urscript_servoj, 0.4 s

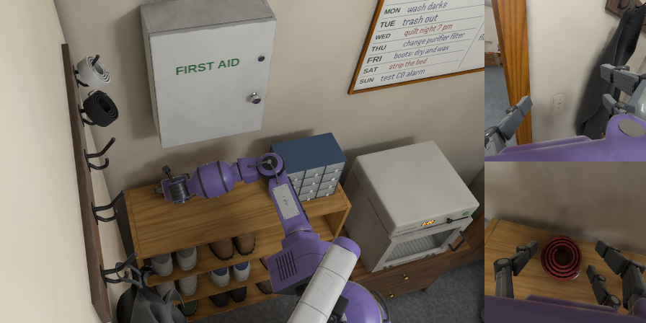R joints -30 91 39 93 -126 73 95, 380 -778 44, 3 -64 -77, -100 -4 0, 105. L joints 43 74 61 134 -83 76 44, 428 266 498, 84 -53 -7, -48 -81 35, 128. Torso joints 429. Camera 525 312 1601, -23 -57 -78, -95 30 7
servoj([-0.5180, 1.5897, 0.6799, 1.6168, -2.1967, 1.2757, 1.6634]) # right
rq_move(45) # right
servoj([0.7424, 1.2947, 1.0634, 2.3308, -1.4557, 1.3299, 0.7667]) # left
rq_move(0) # left
set_torso([0.429])

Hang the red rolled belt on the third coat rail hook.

servoj([-0.5406, 1.5955, 0.6938, 1.6146, -2.1881, 1.2661, 1.6654]) # right
servoj([0.7463, 1.3018, 1.0643, 2.3268, -1.4537, 1.3288, 0.7689]) # left
set_torso([0.427])
